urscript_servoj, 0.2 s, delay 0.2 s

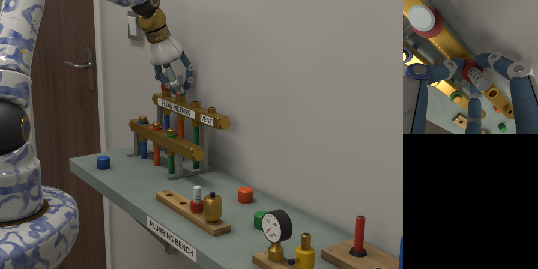R joints -29 29 -37 86 12 48 84, 639 -13 200, 36 -15 -92, -5 -99 14, 23, tips 0 -18 145, 20 5 146, -12 15 144. Torso joints 528. Base. Camera -685 -931 541, 81 52 -28, 54 -84 0
servoj([-0.5011, 0.5118, -0.6422, 1.5071, 0.2040, 0.8423, 1.4671])
rq_move(214)
set_thumb([0.000, -0.018, 0.145])
set_index([0.020, 0.005, 0.146])
set_middle([-0.012, 0.015, 0.144])
set_torso([0.528])
set_base([0.000, 0.000, 0.0000])

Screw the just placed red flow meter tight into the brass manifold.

servoj([-0.5515, 0.5366, -0.7242, 1.5083, 0.2747, 0.8406, 1.7988])
rq_move(241)
set_thumb([0.000, -0.007, 0.140])
set_index([-0.005, 0.010, 0.136])
set_middle([-0.004, -0.010, 0.136])
set_base([0.000, 0.000, -0.0003])
